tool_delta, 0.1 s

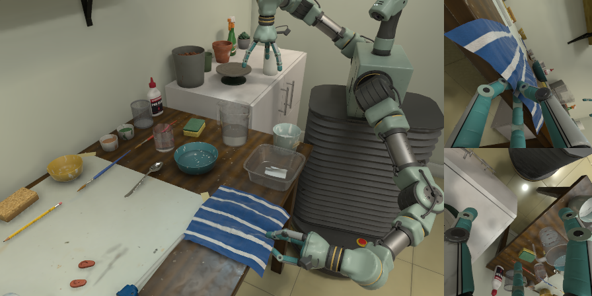R 164 436 1242, 0 100 0, -29 0 -96, 142, tips 0 -82 147, 71 41 147, -71 41 147. L 126 681 562, -87 10 48, -9 -100 4, 5, tips 0 4 148, 12 -7 148, -11 -7 148. Camera 679, -1 57 82, 100 1 0

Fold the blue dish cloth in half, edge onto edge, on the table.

R500500500 L501509503511500500495t500495497i496503499m506504497
